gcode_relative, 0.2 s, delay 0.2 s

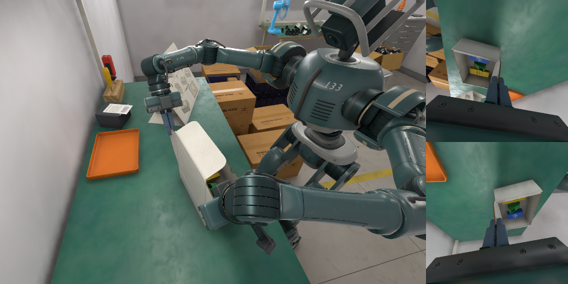R 571 -149 192, 1 50 -87, -100 2 0, 2. L 575 172 190, -1 -50 -87, 100 1 -2, 2. Base. Camera 721 394 632, -38 -65 -66, -88 48 3

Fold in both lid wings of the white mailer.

T1 G91 G1 X-12.4 Y3.8 Z-0.9 A-0.1 B0.1 C-13.8 S0.0
T2 G91 G1 X-12.6 Y-3.6 Z0.0 A0.1 B0.1 C13.7 S0.0
